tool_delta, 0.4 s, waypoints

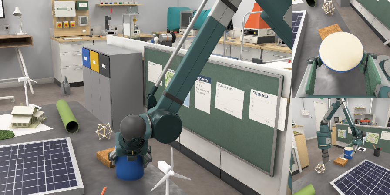R -72 586 1184, -9 71 70, 99 0 12, 109. Camera 648, 0 27 96, 100 1 0

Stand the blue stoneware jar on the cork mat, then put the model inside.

R514500487500482500490
